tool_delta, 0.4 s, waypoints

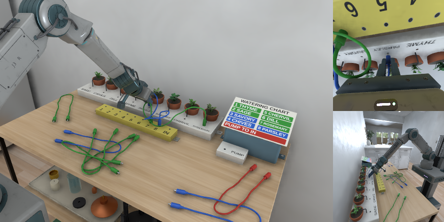R -59 555 1025, 38 74 56, -82 -1 57, 13. Base. Camera 625, 2 51 86, 100 -4 0

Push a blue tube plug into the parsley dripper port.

R514501512500500500488 B500500500
